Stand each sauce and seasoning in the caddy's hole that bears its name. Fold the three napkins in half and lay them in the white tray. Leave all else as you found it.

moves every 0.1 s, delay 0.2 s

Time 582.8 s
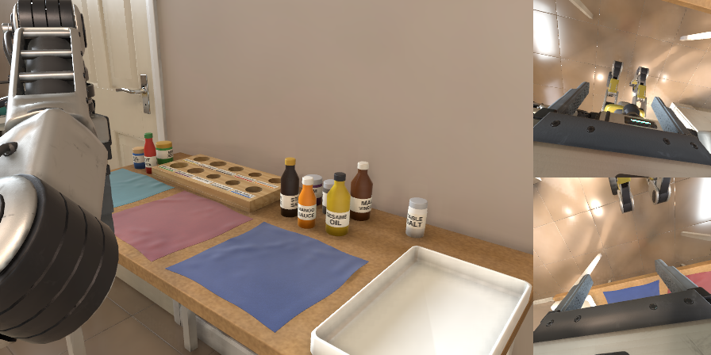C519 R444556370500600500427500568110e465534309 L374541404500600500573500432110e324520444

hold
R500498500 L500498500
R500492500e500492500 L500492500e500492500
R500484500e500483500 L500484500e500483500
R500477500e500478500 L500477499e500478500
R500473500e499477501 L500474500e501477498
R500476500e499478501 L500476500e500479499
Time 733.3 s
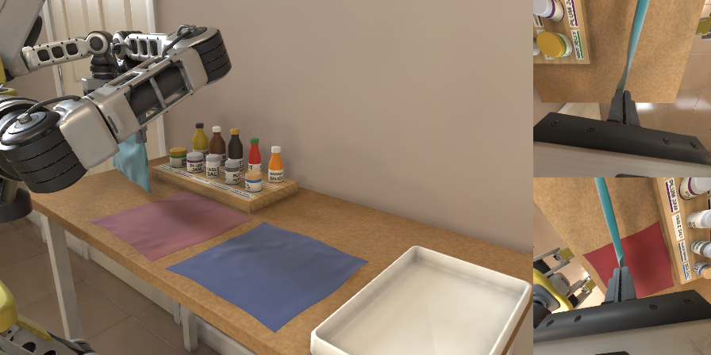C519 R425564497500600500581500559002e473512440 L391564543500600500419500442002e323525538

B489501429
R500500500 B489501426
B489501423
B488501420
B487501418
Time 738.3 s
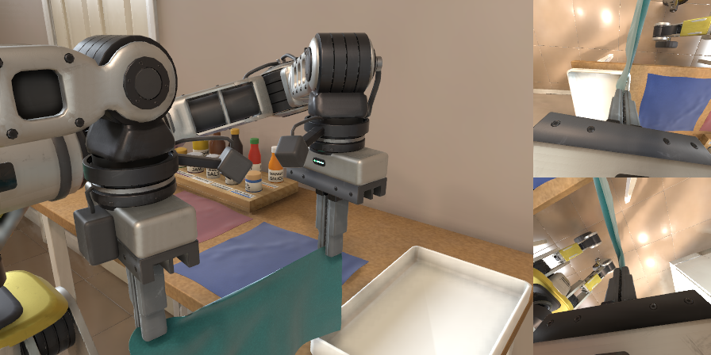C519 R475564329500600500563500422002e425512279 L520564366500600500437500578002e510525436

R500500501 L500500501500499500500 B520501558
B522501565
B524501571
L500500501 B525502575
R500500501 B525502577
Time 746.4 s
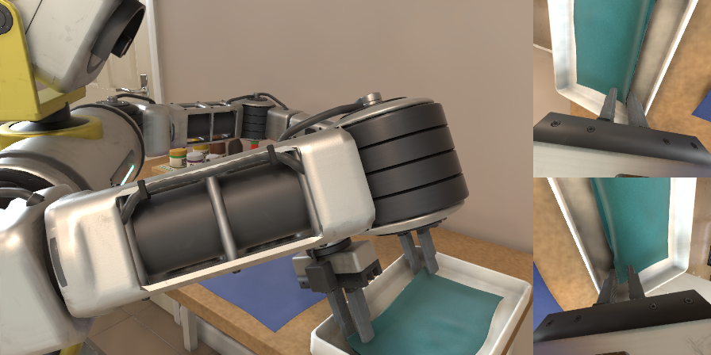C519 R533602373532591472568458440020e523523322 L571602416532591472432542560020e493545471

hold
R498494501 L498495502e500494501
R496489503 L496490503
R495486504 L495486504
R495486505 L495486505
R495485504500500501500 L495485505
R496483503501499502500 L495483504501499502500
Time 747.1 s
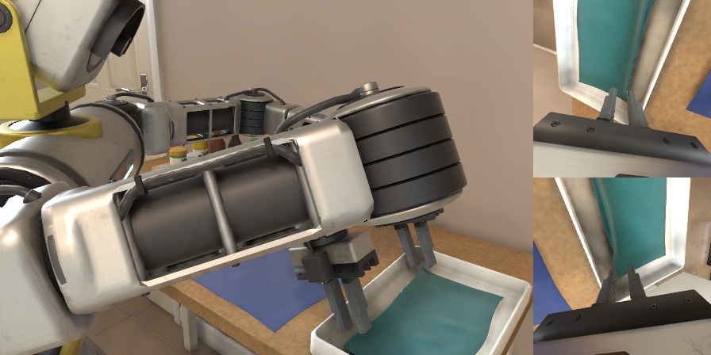C519 R531598374532591472568458440020e522521323 L569598417532591472432542560020e492542472

R498479503503498503500 L494478505503498504500
R498474502504497505500 L493474506505497505500
R498472501505496507500 L492472507506496506500
R499472501505496507500 L492473506505496507500
R499478501504496505500 L494478505504496506500
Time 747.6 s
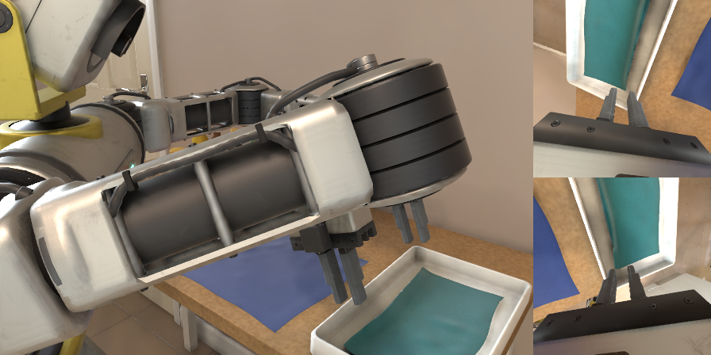C519 R530587376528593477572464441020e521516319 L566587420528593477428537559020e491537473

R500485501503497503500 L496485504503498504500e503487495
R500493500502499502500 L498493502502499502500
R500498500 L499498501
hold
hold
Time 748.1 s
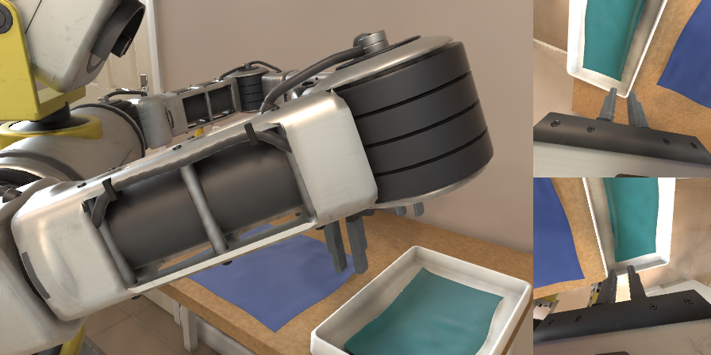C519 R529577376521597485578474443020e521513313 L563577422521597485422526557020e492530471

B500500504
B500500517
B500500535
R500500501 B500500550
R500500502 L499500502 B500500559
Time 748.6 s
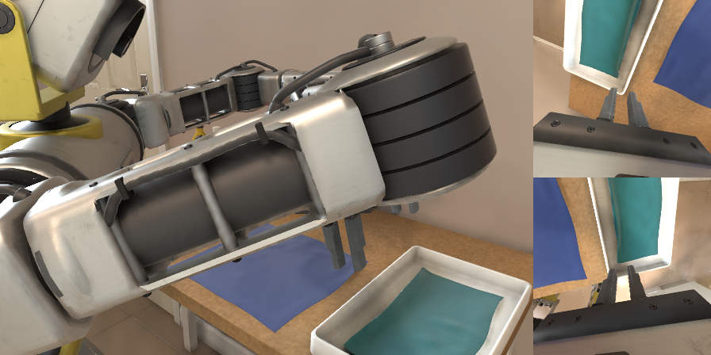C519 R529577379521597486580474445020e522513315 L561577426521597486420526555020e490530472

B500500562
B500500558
B500500548
R500500499 L501500499 B500500534
B500500516
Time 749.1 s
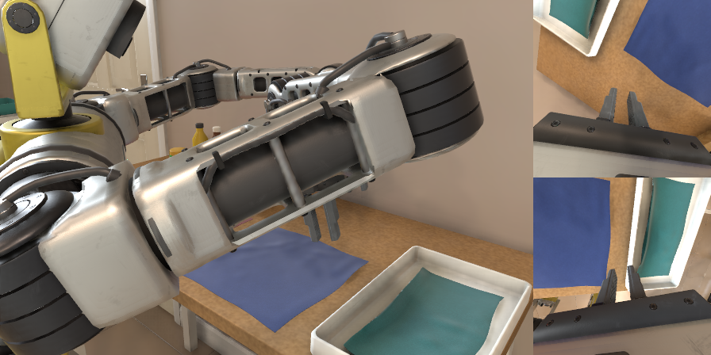C519 R523577400524597491590474464020e530513335 L544577453524597491410526536020e465530482

R501500499 L501500498
R501500499
hold
hold
R500500499500498501522 L496500501500498501522
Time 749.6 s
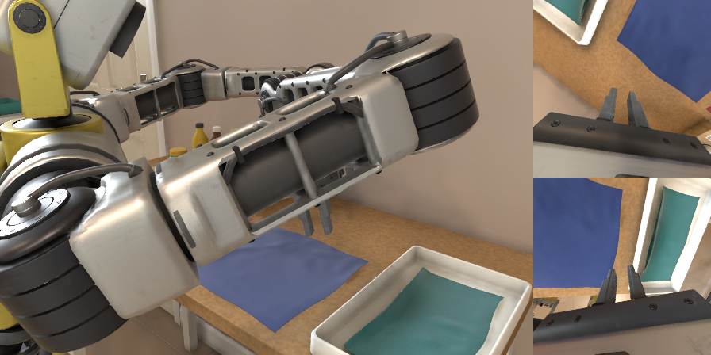C519 R521577404524597492591474468020e532513341 L540577457524597492409526532020e458530484

R500501498500495501500 L491501501500495502500
R499502497500492502500 L485501501500492502500
R499502497501490503500 L480502502501491503500
R499501497501489503500 L477502502501489503500
R499502497501488504500 L476503501501488504500
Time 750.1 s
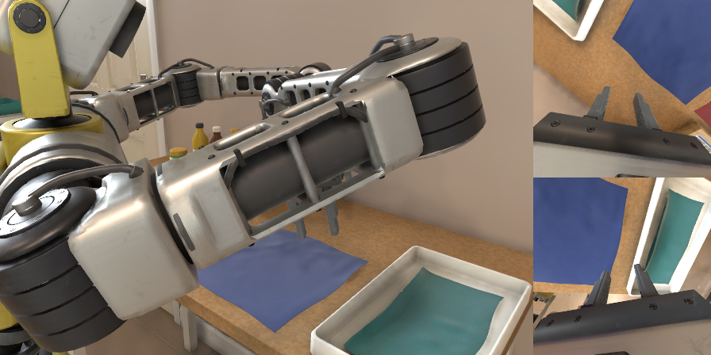C519 R521578403523597494594477476042e533514339 L535577458523597494406524524042e456530485

R499502498500488504500 L475503501500488504500
R500503498500488504500 L475502500500487504500
R499502499500488504500 L475502499500487504500
R499502499500488503500 L475502499500488504500
R499502500500488503500 L474502499500488504500e486497504
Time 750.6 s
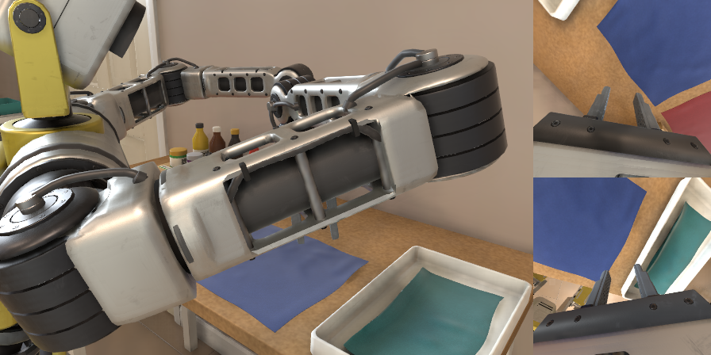C519 R521579402516599500599484498042e535517334 L522579458517599500401517501042e448529489

R499502501500487504500 L474502498499488504500e487496503
R499502501499487504500 L475502497499488504500
R499503501499488504500 L475503496499488505500
R499503502499488504500 L475503496499488505500
R499502503499488503500 L476502495499488504500
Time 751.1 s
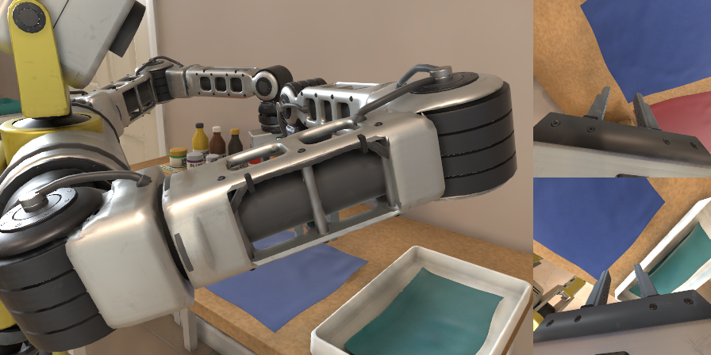C519 R520580402509600502597491522042e537520332 L508580457510600502403510478042e440528491

R499503503499488503500 L476503495499487503500
R499505504499488503500 L476504495498487503500
R500507504499488503500 L478507494498488503500
R501508505499488502500 L481509494499489503500
R502511504499489501500 L484511494499489502500
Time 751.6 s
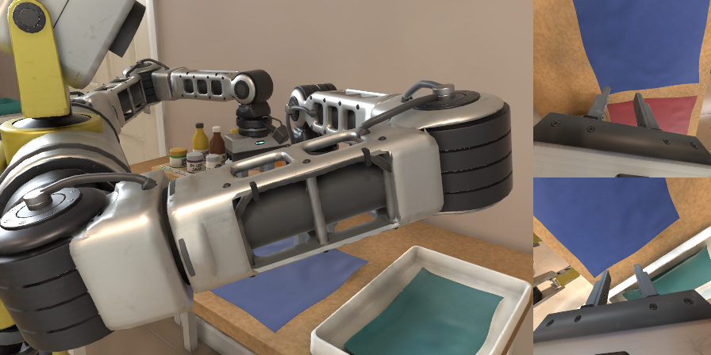C519 R520582403503600502591497542042e537523333 L495582455503600501409503458042e433530493

R503512504499490501500 L486512494499490501500
R504513505499490501500 L488513493500491501500
R505515506500490500500 L489515493500490501500
R505517506500491500500 L489516493500490500500
R504517506500491500500 L490517493500491500500e494502502
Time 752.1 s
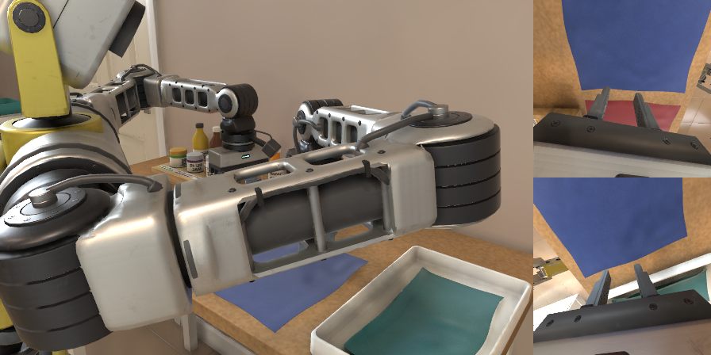C519 R521588406500600500579500562042e538528336 L486588451500600500421500439042e428532493

R504517506500491500500 L491517493500491500500
R504517505500491500500 L492517494500491500500
R502516503501494500500 L494516496499494500500
R500515502501497500500 L497515497499497500500
R501514501 L499514499
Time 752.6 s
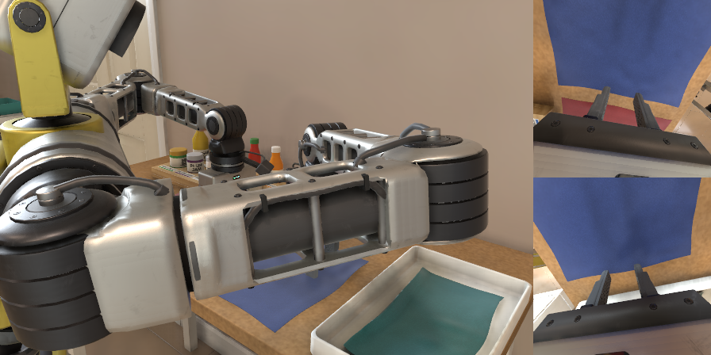C519 R523598409500600500567501574042e538534339 L481598447500600500433500426042e426535494

R500514501 L500514499
R500511500 L500511500
R500508499 L500507500
R500506500 L500506500
R500505500 L500505500
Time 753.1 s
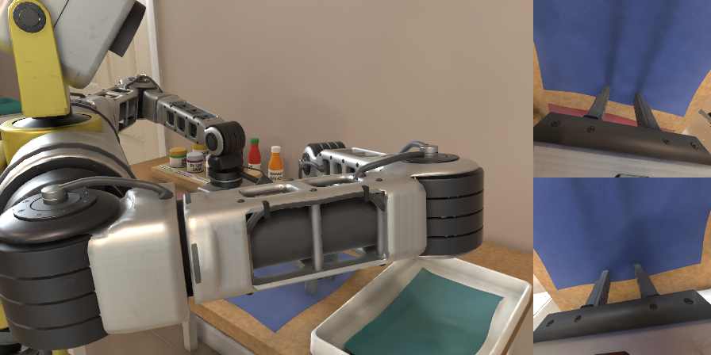C519 R523605409500600500566500575042e538538340 L481605447500600500434500425042e427538494

L500503501
hold
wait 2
R500501500500500500494 L500501500500500500494
hold
hold
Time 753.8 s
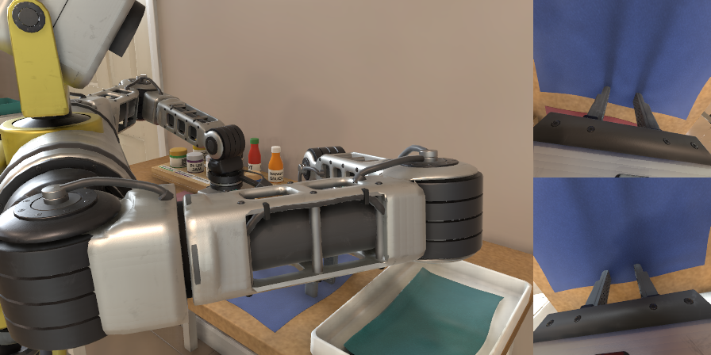C519 R523606409500600500566500575042e538539340 L481606447500600500434500425042e427538494

hold
hold
hold
R501501500500500500497 L500501500500500500497
hold
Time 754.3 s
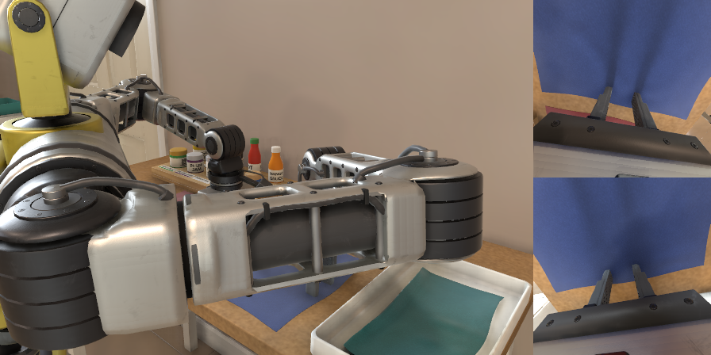C519 R523606409500600500566500575036e538539340 L481606447500600500434500425036e427538494

hold
R500501500500500500495 L500501500500500500495
hold
hold
R500501500500500500496 L500501500500500501496
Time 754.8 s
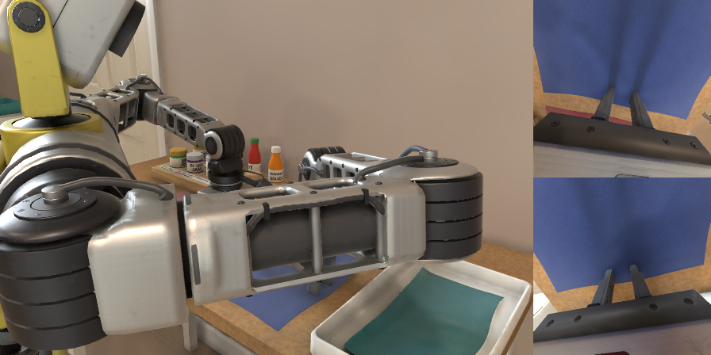C519 R523606409500600500566500575029e538539340 L481606447500600500434500425029e427538494

hold
L500501500500500500500
R500501501500500500496 L499501500500500500496
hold
hold
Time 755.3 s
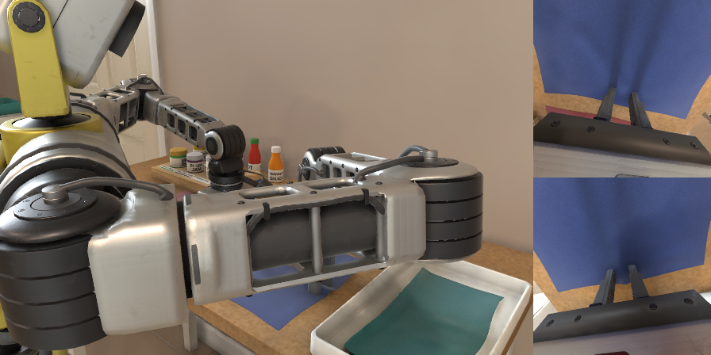C519 R523606409500600500566500575021e538539340 L481606447500600500434500425022e428538494

R500501500500500500495 L500501500500500500495
hold
hold
R500501500500500500496 L500501500500500500496
hold
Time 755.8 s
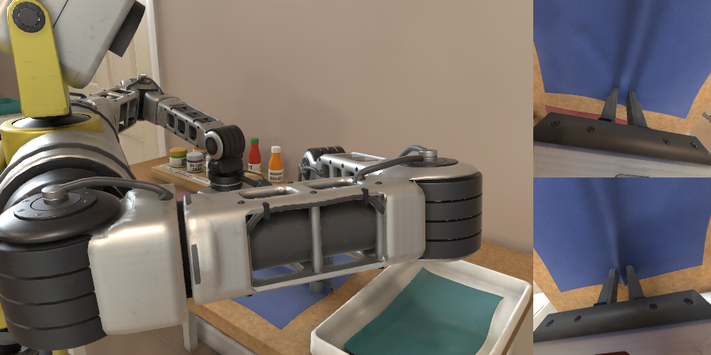C519 R523606409500600500566500575017e538539340 L481606447500600500434500425017e428538494

R500501500500500500497 L500501501499500500496
hold
L500501500500500500500
hold
R500501500500500500497 L500501500500500500497
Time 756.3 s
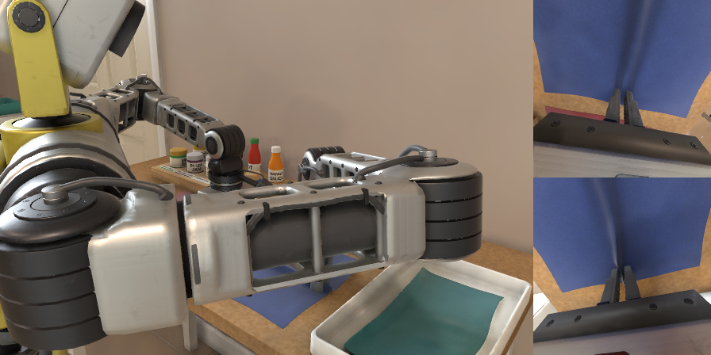C519 R523606409500600500566500575010e538539340 L481606447500600499434500425008e427538494

hold
R500501500500500500503 L499501500500500500508
hold
hold
L500501501500500500497
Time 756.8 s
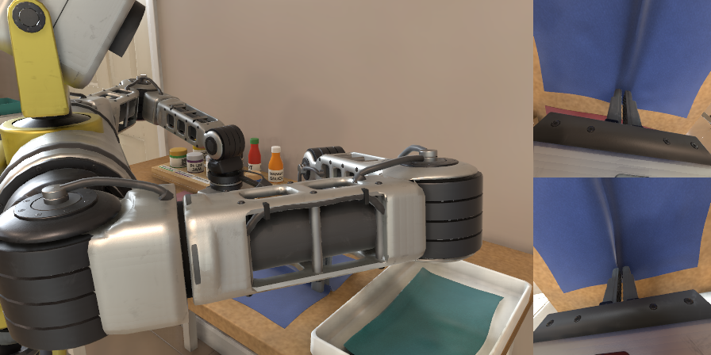C519 R523606409500600500566500575005e538539340 L481606447500600500434500425007e427538494

hold
L500501500500500501508
hold
hold
hold
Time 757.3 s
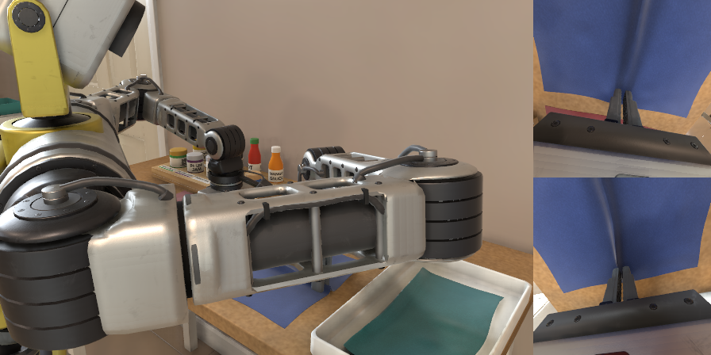C519 R523606409500600500566500575005e538539340 L481606447500600500434500425006e427538494

R500501500500500500495 L500501500500500500495
hold
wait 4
L500499500
L500496499
L500494498
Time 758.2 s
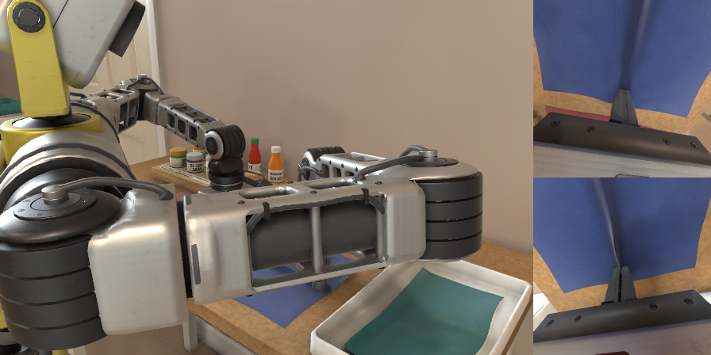C519 R523606409500600500566500575002e538539340 L481606447500600500434500425000e428538494

L500495498
L500497499
hold
hold
hold
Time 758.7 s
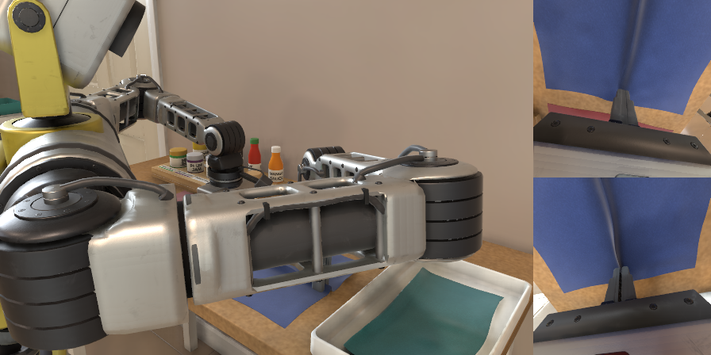C519 R523606409500600500566500575002e538539340 L480604446500600500434500425000e428538494

L500500500500500500540
L500500500500500500540
L500500500500500500536
hold
hold
hold
